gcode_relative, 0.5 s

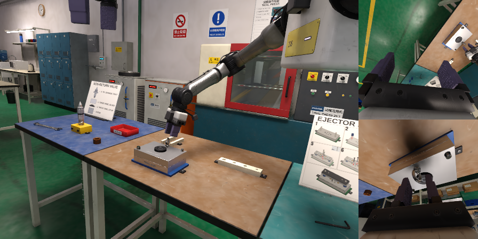R 465 -312 134, 20 17 -96, -73 69 -3, 32. L 568 133 522, 4 -4 -100, -8 -100 4, 94. Base. Camera 289 629 439, 15 -96 -24, -98 -16 6

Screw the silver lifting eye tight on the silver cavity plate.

T1 G91 G1 X9.0 Y-9.1 Z3.7 A-8.5 B8.8 C26.1 S31.5
